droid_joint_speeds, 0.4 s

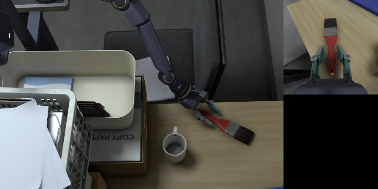R joints 23 90 -34 55 141 24 69, 684 -427 779, 68 -41 -61, -52 -86 0, 44. Camera 550 -999 2239, -7 41 -91, 100 0 -8

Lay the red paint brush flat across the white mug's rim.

[0.01, 0.07, -0.03, -0.08, 0.00, -0.02, 0.04, 0.54]
